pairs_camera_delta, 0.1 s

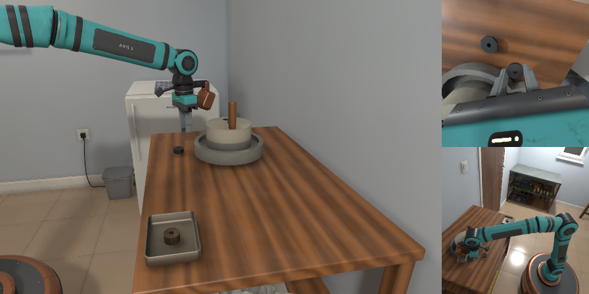R -124 -70 1039, 1 93 36, -53 -30 79, 33. Camera 1185, -1 -93 -37

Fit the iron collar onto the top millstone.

position x=+24 y=-48 z=-30 rotation rx=-0.1 ry=-7.5 rz=-2.9 grip=-32
